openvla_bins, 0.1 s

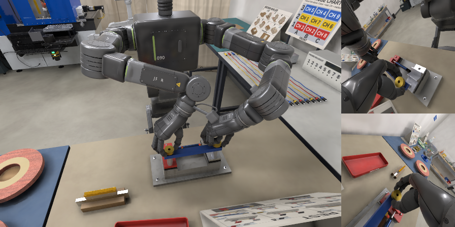R -4 117 610, 3 77 63, -89 31 -34, 27, tips 15 25 125, 24 67 126, 6 67 126, -10 41 66, -21 39 60. L 154 96 629, 3 77 64, 95 17 -24, 28, tips 15 -24 125, 24 -67 125, 6 -67 126, -10 -40 66, -22 -39 59. Base. Camera 638, -3 -77 -63

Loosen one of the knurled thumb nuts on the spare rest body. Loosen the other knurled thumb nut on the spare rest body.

128 128 128 127 109 113 29 128 134 126 127 125 127 128 125 127 128 128 126 128 128 126 128 128 129 128 109 114 34 129 121 127 127 127 128 127 130 127 128 128 128 128 128 128 128 128 128
